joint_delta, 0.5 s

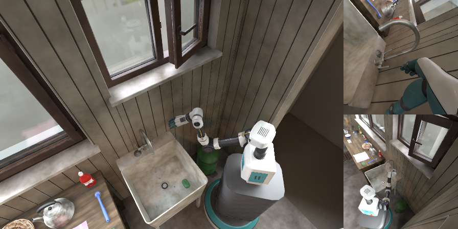R joints 63 -5 108 1 -114 -36, 588 -205 1153, 37 -27 -89, 83 53 18, 96, tips 15 -9 124, 21 102 125, 4 103 125, -12 103 122, -28 102 104. Torso joints 289. Camera 366 649 2372, 18 -61 -77, -98 -21 -6

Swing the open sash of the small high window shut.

R610566551462511577500t500499500i500500500m500500500r500500500l500500500
